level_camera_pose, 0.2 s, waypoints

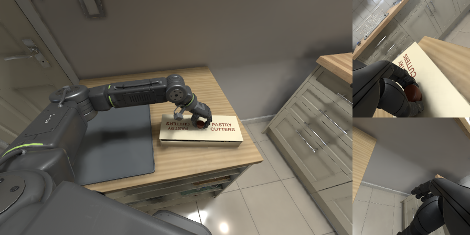R 409 208 223, 0 100 0, 32 0 95, 81, tips 13 -10 103, 18 89 104, 3 90 105, -11 90 102, -24 88 86. L 96 459 336, 2 100 -1, -100 2 -2, 19, tips 13 -21 104, 20 -53 106, 5 -53 105, -9 -36 47, -18 -35 42. Base. Head 18 51. Camera 529, 0 77 63, 100 0 0
R602552306500600500532500595081t500500500i500500500m500500500r500500500l500500500 L524615334502600499400502498019t500500500i500500500m500500500r500500500l500500500 B500500500 E500500

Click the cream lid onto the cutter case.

L524614334502600499400502497004t501487497i499507498m500506497l501501501
